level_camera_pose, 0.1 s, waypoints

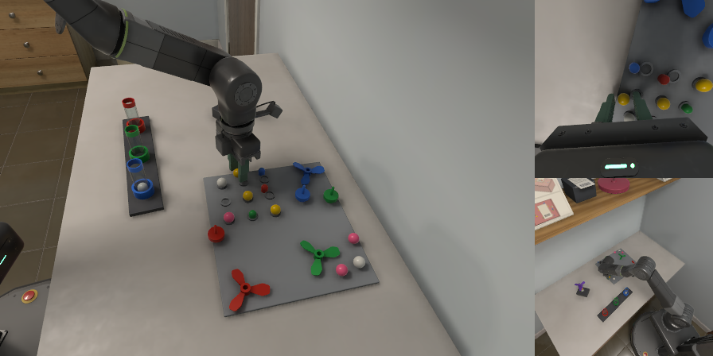R -41 548 544, 0 100 0, 55 0 -83, 33. Base. Camera 573, 3 72 69, 100 -5 0
R490637386500600500555500417033 B500500500

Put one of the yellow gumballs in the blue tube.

R490637386500600500555500416019
